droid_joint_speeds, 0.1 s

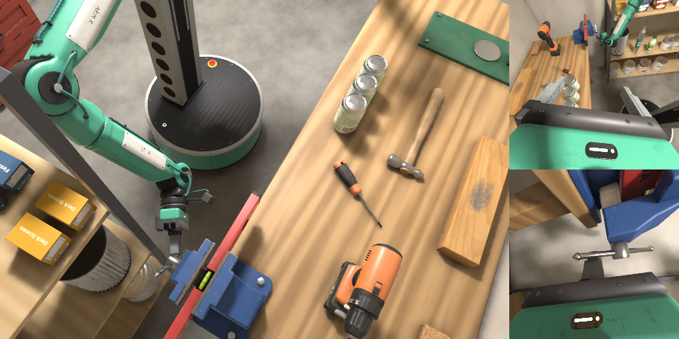R joints 61 80 -119 94 -20 -76 -118, 451 -755 -1, 56 -81 -15, 0 -17 98, 0. L joints 55 24 -29 117 -89 85 -32, 495 7 366, 0 -85 -53, -95 16 -25, 110. Torso joints 733. Camera 657 -832 937, -16 37 -91, 87 49 5

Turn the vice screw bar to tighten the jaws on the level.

[0.22, 0.35, 0.21, 0.55, 0.04, -0.07, -0.50, 1.00, -0.01, 0.01, 0.01, 0.00, 0.01, 0.00, -0.01, 0.00, 0.001]
